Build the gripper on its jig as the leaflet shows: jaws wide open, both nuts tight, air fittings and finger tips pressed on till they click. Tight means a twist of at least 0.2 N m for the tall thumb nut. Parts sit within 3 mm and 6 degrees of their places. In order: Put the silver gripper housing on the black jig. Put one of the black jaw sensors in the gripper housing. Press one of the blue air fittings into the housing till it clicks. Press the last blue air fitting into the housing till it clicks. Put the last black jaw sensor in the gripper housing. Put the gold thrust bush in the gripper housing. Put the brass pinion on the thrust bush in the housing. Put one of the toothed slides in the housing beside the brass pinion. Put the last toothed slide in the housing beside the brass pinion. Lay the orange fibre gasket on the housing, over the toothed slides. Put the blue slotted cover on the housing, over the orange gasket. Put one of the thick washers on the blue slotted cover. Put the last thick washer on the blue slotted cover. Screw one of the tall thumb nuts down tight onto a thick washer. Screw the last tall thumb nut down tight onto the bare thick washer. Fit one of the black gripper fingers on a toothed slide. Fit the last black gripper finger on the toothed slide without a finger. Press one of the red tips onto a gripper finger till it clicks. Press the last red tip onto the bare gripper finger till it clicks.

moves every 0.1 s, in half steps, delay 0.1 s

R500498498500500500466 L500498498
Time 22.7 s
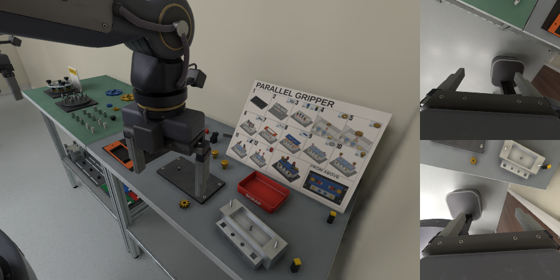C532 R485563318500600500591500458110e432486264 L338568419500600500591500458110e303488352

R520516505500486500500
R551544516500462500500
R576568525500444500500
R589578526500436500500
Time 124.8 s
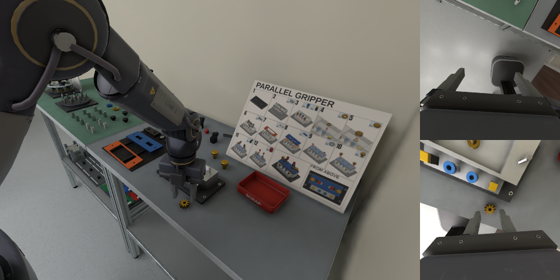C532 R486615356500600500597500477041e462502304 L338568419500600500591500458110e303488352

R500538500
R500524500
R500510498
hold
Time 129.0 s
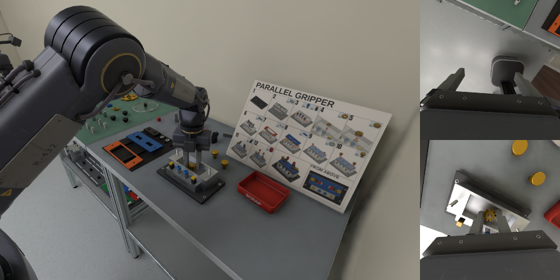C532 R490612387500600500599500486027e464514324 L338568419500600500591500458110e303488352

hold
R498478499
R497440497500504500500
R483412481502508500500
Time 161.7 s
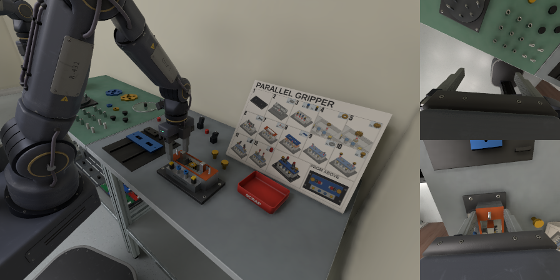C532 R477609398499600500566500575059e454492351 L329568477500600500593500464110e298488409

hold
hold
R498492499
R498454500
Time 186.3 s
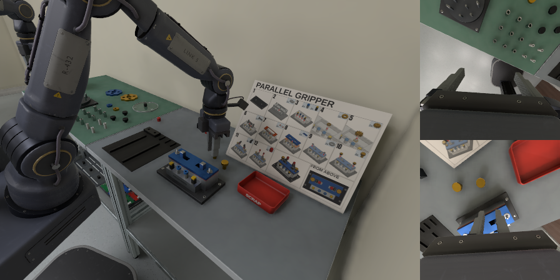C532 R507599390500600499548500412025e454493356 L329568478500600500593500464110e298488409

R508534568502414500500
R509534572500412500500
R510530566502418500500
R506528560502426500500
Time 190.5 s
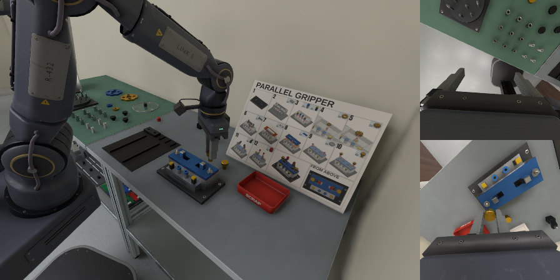C532 R504593377500600500464500593025e451491340 L329568478500600500593500464110e298488409

R497512488500482500500e513510478
R498506492500490500500e511508485
hold
R498498500
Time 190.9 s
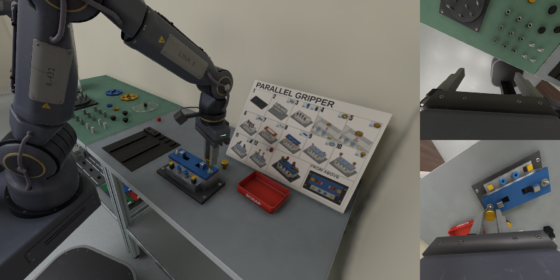C532 R504596375499600500452500588025e453492337 L329568477500600500593500464110e298488409

hold
R500500498
R500504498
R498506499
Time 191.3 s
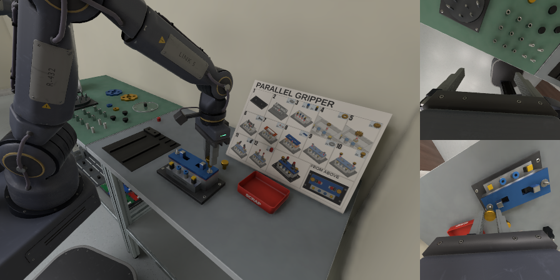C532 R504596375499600500452500588025e453492337 L329568477500600500593500464110e298488409

R498508499
R500508498
R500508498
R498508499
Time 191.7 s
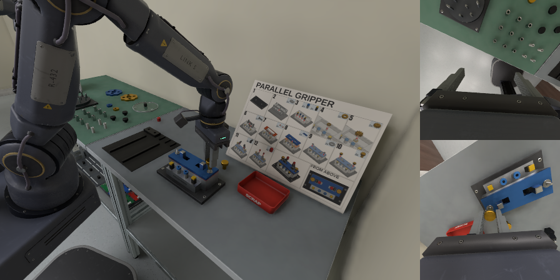C532 R504598375499600500452500588025e454493337 L329568477500600500593500464110e298488409

R498508499
R498506499
hold
R500500500
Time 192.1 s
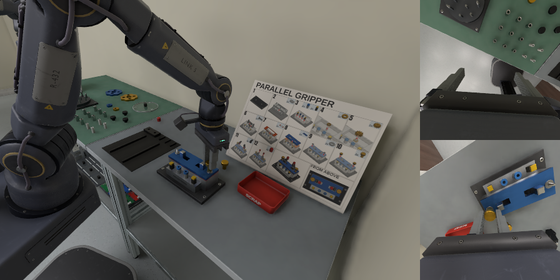C532 R504600375500600500452500588025e455493337 L329568477500600500593500464110e298488409

hold
hold
R500500500500546500500
R500500500500594500500
R500500498500612500500
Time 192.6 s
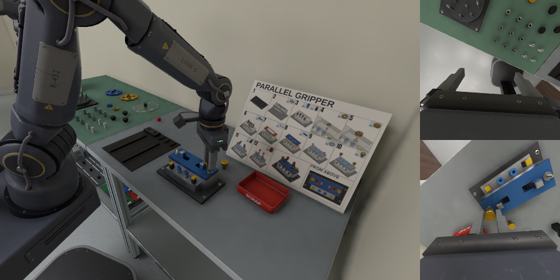C532 R504600375499600500471500596025e455493338 L329568477500600500593500464110e298488409

R500500498500616500500
R500500498500616500500
R500500498498616500500
R500500498498616500500
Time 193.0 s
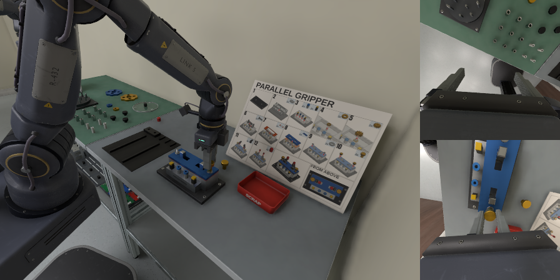C532 R504600375499600500552500585025e454493339 L329568477500600500593500464110e298488409

R500500498498616500500
R500500498498614500500
R500500498498614500500
R500500498498614500500
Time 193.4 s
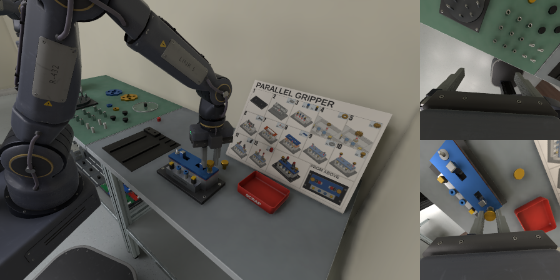C532 R504600375500600500598500518025e454492341 L329568477500600500593500464110e298488409

R500500498498614500500
R500500498500616500500
R498500499500614500500
R498500499500614500500
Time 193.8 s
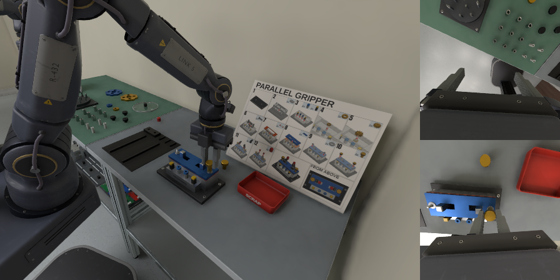C532 R504600375500600500580500440025e453492342 L329568477500600500593500464110e298488409

R498500499500616500500
R498500499500616500500
R498500499500614500500
R498500499498614500500
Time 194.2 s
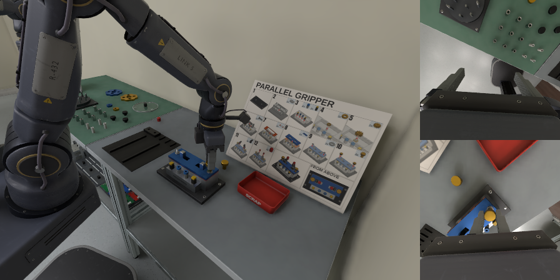C532 R504600375500600500508500400025e453491344 L329568477500600500593500464110e298488409

R498500499498612500500e502502501
R498500499500614500500
R498500499500616500500
R498500499498616500500
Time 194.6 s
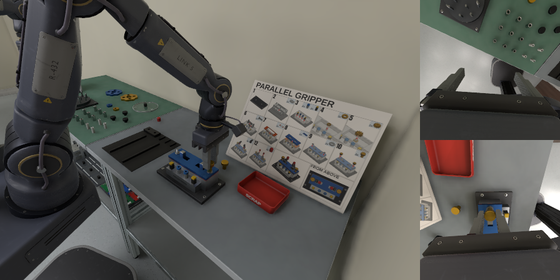C532 R504600375500600500431500427025e452491344 L329568477500600500593500464110e298488409

R498500499500612500500
R498500500500612500500
R498500500500616500500
R498500500500614500500
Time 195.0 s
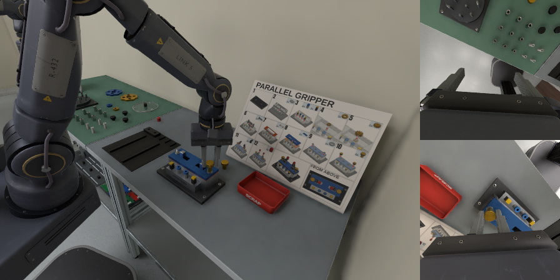C532 R504600375500600500400500502025e452491346 L329568477500600500593500464110e298488409

R498500500500608500500
R500500500500578500500
R500498500500550500500
R500498500500532500500
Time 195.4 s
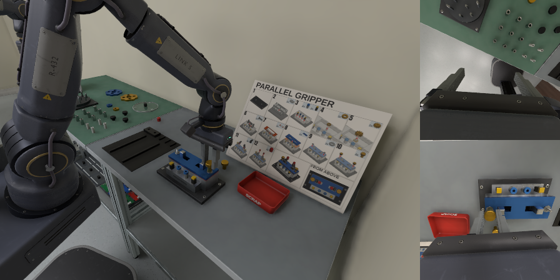C532 R504600375500600500422500563025e451491348 L329568477500600500593500464110e298488409

R500498500500528500500
R500498500500528500500
R500498500500528500500
R498500500500528500500
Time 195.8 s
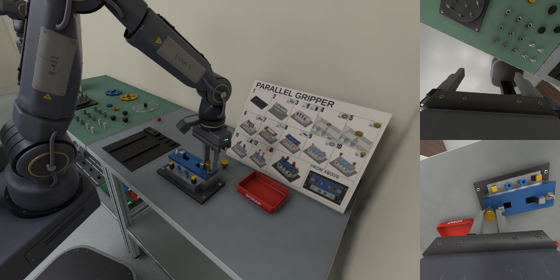C532 R504600375500600500438500578025e451491349 L329568477500600500593500464110e298488409

R498500499500528500500e492498533
R498500499500532500500e482496562
R498500500500534500500e479500575
R498500500500536500500e480504577
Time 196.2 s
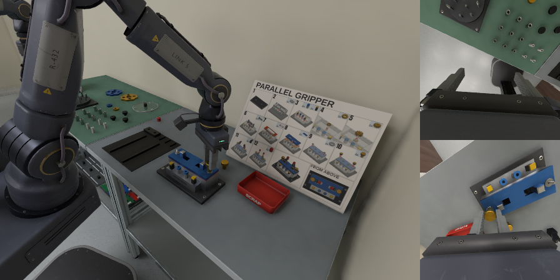C532 R504600375500600500457500590025e449490355 L329568478500600500593500464110e298488409

R500500498500538500500e480510579
R500500498500538500500e481516581
R500500498500534500500e482520577
R500500498500522500500
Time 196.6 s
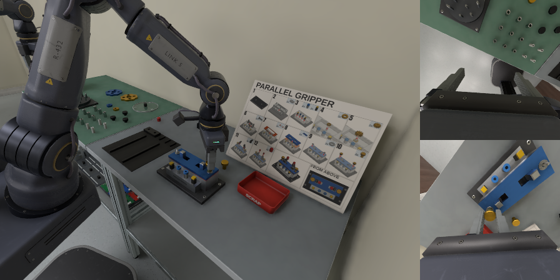C532 R504600375499600500483500599025e444491370 L329568477500600500593500464110e298488409

hold
hold
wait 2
R500500498500500500510
R500500498500500500508
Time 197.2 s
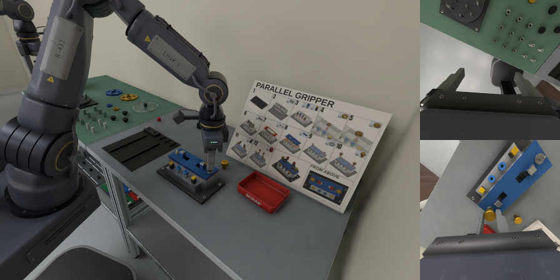C532 R504600375499600500490500599025e443493376 L329568477500600500593500464110e298488409

hold
hold
R498498499500474500500e497504515
R498500499500430500500e497504515
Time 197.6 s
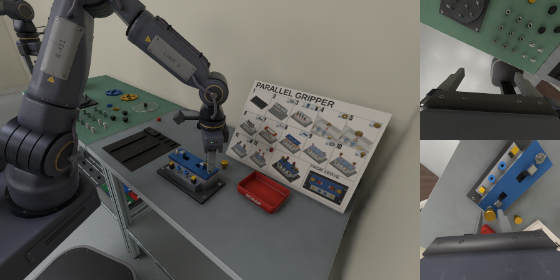C532 R504600375499600500488500599033e443493376 L329568477500600500593500464110e298488409

R498500500500398500500
R500500498500386500500
R500498498502384500500e516486438
R500498498502384500500
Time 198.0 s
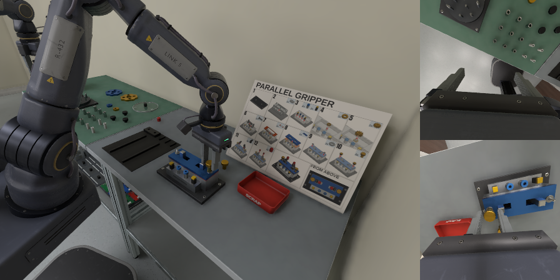C532 R504600375499600499425500567033e444492374 L329568477500600500593500464110e298488409

R500498498502384500500
R500498498500386500500
R500500500500386500500
R498498500500384502500
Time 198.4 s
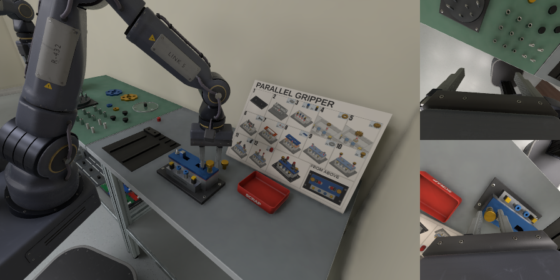C532 R504600375500600500401500488033e446490363 L329568477500600500593500464110e298488409

R498498499500386502500
R500498498502384500500
R500500498502384500500
R498498499502386500500
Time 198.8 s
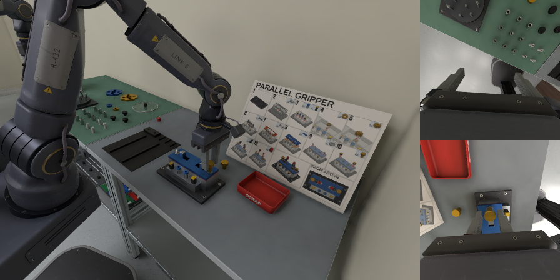C532 R504601375500600500443500418033e448490357 L329568477500600500593500464110e298488409

R498498499500388500500
R500498498500384500500
R500498498500384500500
R498498499500384500500
